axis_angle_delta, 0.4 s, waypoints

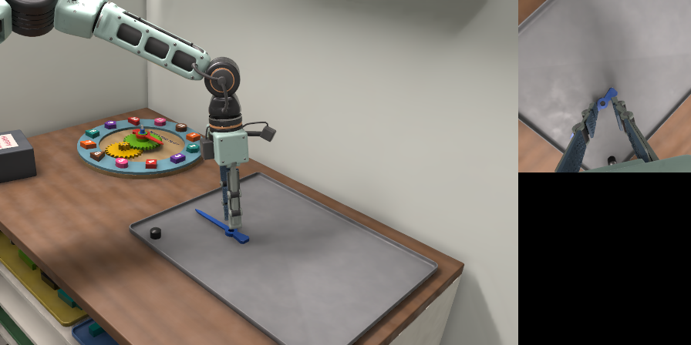R 590 -299 52, -2 -17 -99, -58 -80 15, 33. Base. Camera -143 -873 639, 72 51 -46, 61 -79 8

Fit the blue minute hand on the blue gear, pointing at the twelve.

position: 0.0 0.0 0.2; rotation: 0.18 0.11 0.98 29.0
